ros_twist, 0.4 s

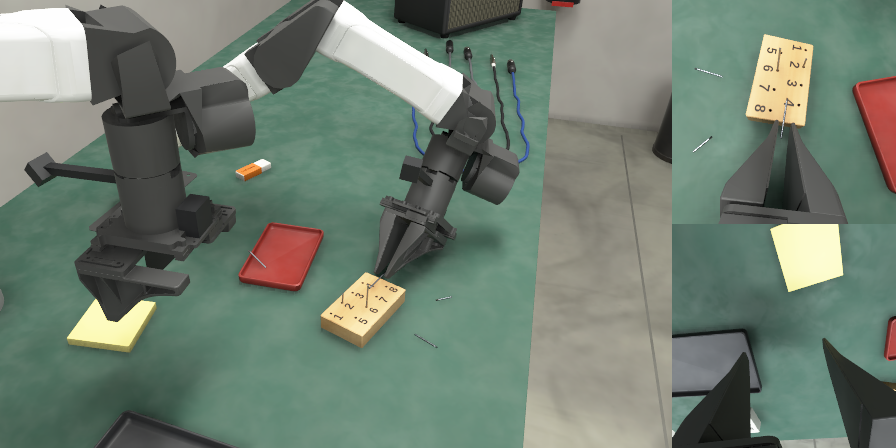R 270 13 114, 2 -3 -100, -10 99 -3, 75. L 471 241 29, -16 -68 -72, -97 24 -1, 13. Camera 632 -357 523, -29 77 -57, 93 36 1

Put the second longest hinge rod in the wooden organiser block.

right_twist: {linear: {x: 0.000, y: 0.000, z: 0.000}, angular: {x: 0.00, y: 0.00, z: 0.00}}
right_gripper: {position: 0.075}
left_twist: {linear: {x: 0.000, y: 0.000, z: -0.001}, angular: {x: -0.01, y: 0.00, z: 0.00}}
left_gripper: {position: 0.000}
